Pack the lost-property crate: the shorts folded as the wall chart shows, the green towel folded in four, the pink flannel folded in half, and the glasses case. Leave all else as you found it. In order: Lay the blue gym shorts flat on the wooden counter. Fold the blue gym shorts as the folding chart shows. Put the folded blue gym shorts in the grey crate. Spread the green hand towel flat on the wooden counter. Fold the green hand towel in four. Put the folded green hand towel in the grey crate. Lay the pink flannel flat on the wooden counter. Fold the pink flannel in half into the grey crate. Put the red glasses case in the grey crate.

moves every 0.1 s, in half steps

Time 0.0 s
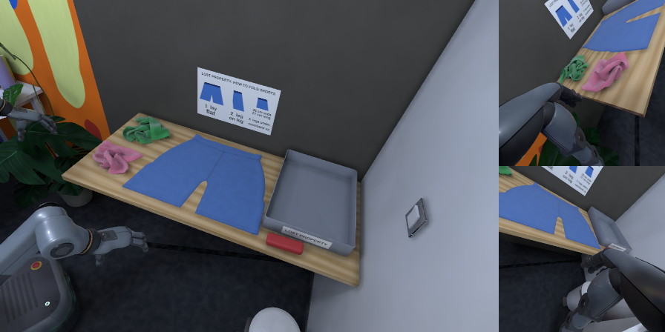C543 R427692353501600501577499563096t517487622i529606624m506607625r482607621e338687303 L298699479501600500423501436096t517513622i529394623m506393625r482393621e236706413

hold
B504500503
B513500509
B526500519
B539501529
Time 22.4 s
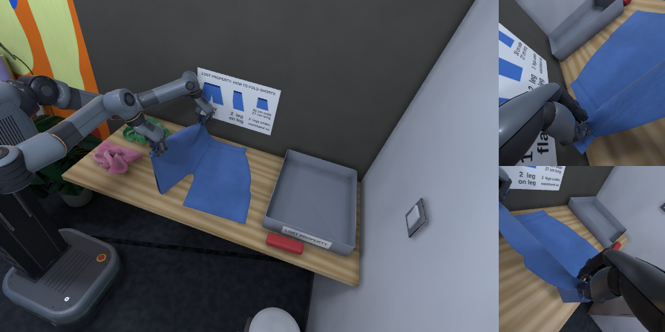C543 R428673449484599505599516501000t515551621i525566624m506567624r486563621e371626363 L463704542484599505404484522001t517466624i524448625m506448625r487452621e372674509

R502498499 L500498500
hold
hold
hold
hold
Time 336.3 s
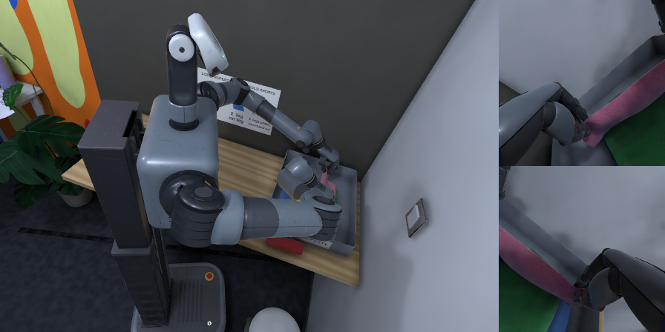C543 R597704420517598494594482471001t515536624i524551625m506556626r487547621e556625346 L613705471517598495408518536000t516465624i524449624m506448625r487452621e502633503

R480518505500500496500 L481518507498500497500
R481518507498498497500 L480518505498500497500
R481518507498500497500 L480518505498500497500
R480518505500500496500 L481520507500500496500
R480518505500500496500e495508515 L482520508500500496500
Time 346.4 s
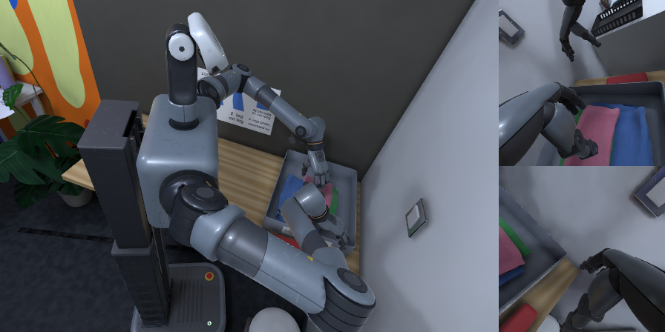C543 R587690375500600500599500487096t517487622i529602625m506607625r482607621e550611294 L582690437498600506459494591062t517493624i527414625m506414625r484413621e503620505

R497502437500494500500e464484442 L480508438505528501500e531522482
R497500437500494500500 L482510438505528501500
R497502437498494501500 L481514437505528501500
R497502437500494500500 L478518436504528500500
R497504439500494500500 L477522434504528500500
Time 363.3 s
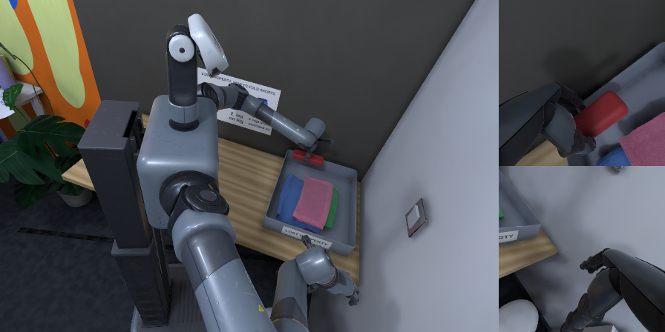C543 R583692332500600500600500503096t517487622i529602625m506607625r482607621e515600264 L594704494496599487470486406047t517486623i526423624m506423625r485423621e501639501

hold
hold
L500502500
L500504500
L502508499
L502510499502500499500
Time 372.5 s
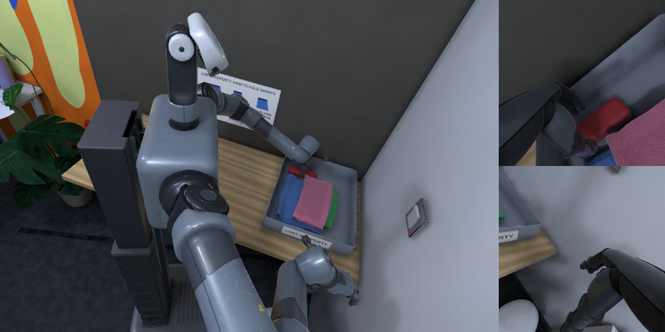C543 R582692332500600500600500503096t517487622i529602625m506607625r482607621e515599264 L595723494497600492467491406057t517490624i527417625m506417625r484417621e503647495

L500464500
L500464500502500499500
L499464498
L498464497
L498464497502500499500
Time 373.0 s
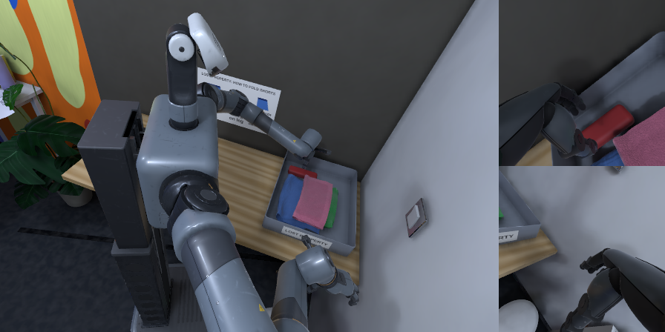C543 R582692332500600500600500503096t517487622i529602625m506607625r482607621e515599264 L594713494498600493467493406057t517490624i527417625m506417625r484417621e502644498

L498466497e501482509
L498466497
L498464497
L498464497503500501500
L498466497
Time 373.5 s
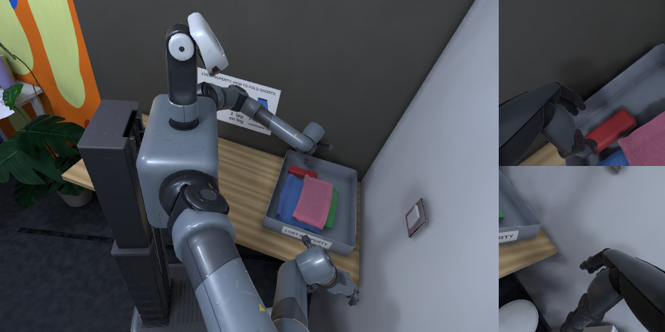C543 R582692332500600500600500503096t517487622i529602625m506607625r482607621e515599264 L594704493498600495467494406057t517490624i527417625m506417625r484417621e501640500

L500472496
L498480497
L499486498
hold
hold
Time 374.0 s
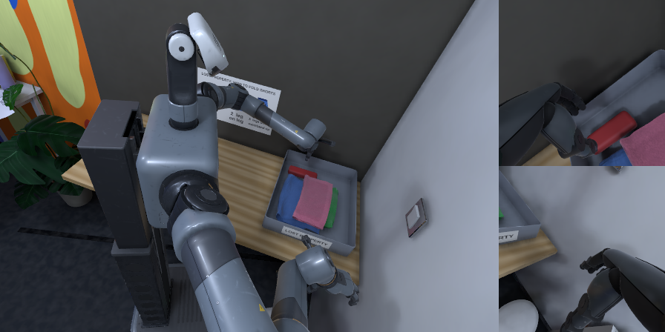C543 R582692332500600500600500503096t517487622i529602625m506607625r482607621e515599264 L594699492498600495467494406057t517490624i527417625m506417625r484417621e501639501

hold
L492496498502504499500t500505500i501495500m500495500r500495500
L483492494502510499500t500510500i501489500m500489500r499489500
L473488490502516499500t500515500i501485500m500485500r499486500
L466482490503520498500t500517499i502484500m500483500r499484500
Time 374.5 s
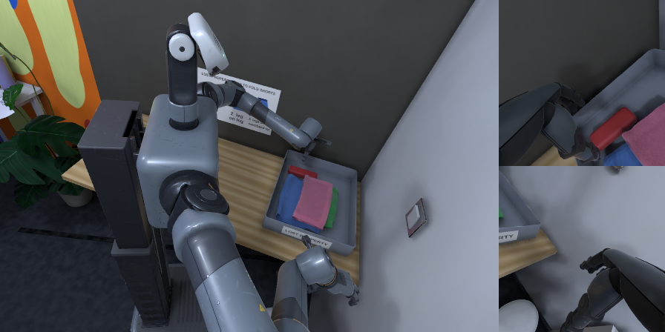C543 R583692332500600500600500503096t517487622i529602625m506607625r482607621e515599264 L590697491499600496459496409083t517503624i528403625m506403625r483404621e498637503

L459480489503526498500t500513498i501488499m500487500r499487500e452466528
L453480488503528498500e447458529
L452482486503530498500e448452526
L453484488503530498500
L453488491502530499500
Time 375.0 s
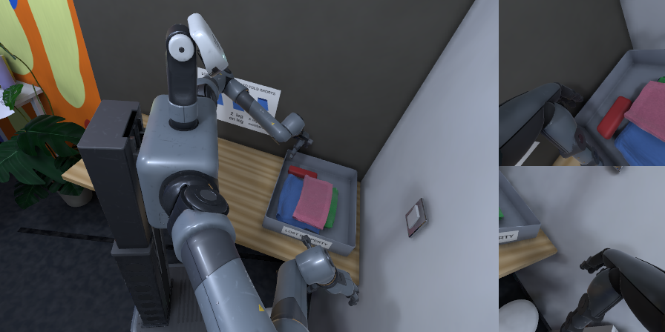C543 R582692332500600500600500503096t517487622i529602625m506607625r482607621e515600264 L577692488501600500436500423096t517513622i529394623m506393625r482393621e484626510

L454492490502530499500
L455496491503530498500
L455496491503530498500
L455496491501532497500
L456496493501532497500
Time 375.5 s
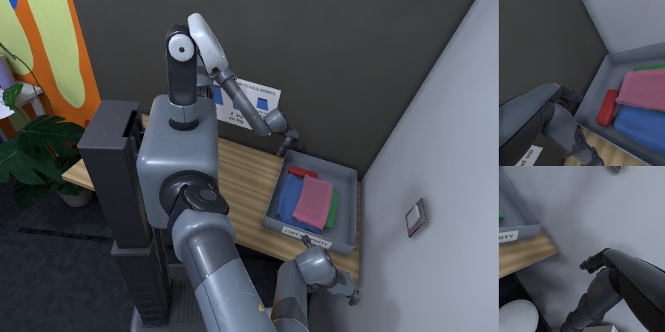C543 R583692332500600500600500503096t517487622i529602625m506607625r482607621e515600264 L566691485503600501418503442096t517513622i529394623m506393625r482393621e472609512

L458496495501530497500
L456496493501530497500
L456496493501530497500
L459498494502530496500
L459498494501532497500
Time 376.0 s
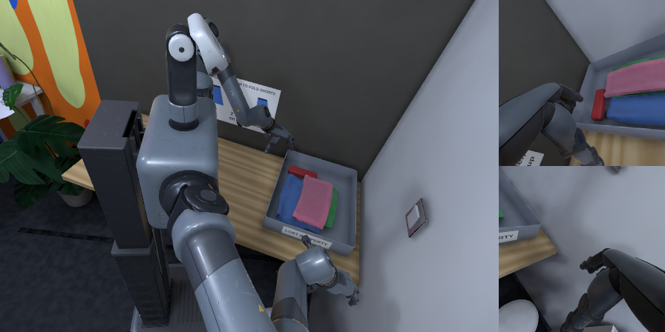C543 R582692332500600500600500503096t517487622i529602625m506607625r482607621e515600264 L553690483507600501405507470096t517513622i529394624m506393625r482393621e468585507

L458498495501532497500
L457500498501530497500
L460500498501530497500
L464500498502528499500
L469500499502524499500
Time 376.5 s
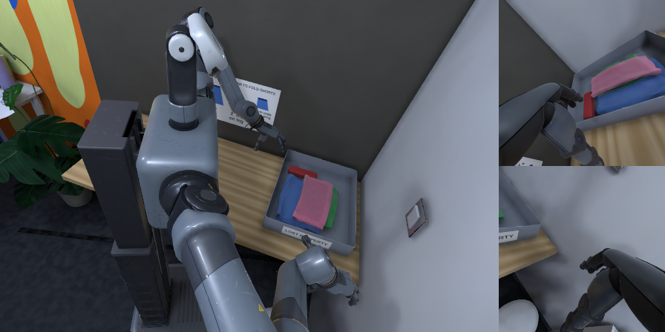C543 R582692332500600500600500503096t517487622i529602625m506607625r482607621e515600264 L542690482509600501400509497096t517513622i529394624m506393625r482393621e463576501

L478500499499518498500
L485500502500512500500e470512501
Le480510502
hold
L500500500500502500500
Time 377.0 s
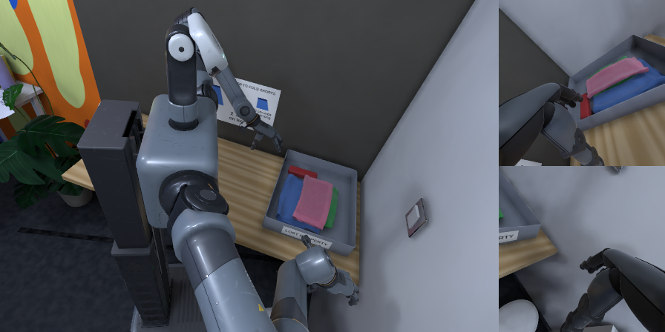C543 R582692332500600500600500503096t517487622i529602625m506607625r482607621e515599264 L539690483509600500401509504096t517513622i529394624m506393625r482393621e457577501

hold
hold
hold
hold
hold
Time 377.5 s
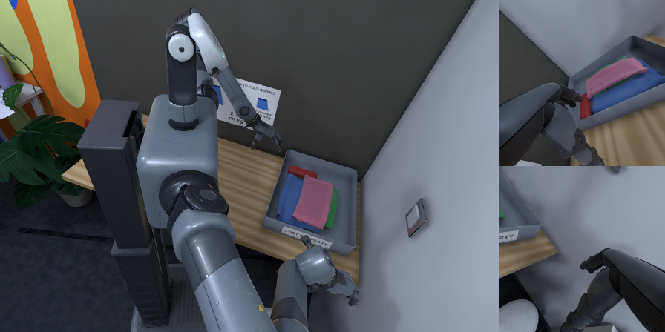C543 R582692332500600500600500503096t517487622i529602625m506607625r482607621e515599264 L539690483509600500401509505096t517513622i529394624m506393625r482393621e457577501

hold
hold
hold
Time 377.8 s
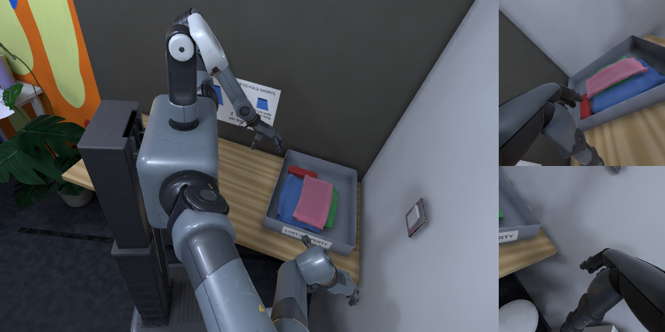C543 R582692332500600500600500503096t517487622i529602625m506607625r482607621e515599264 L539690483509600500401509505096t517513622i529394624m506393625r482393621e457577501

hold
hold
hold
hold
hold
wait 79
done
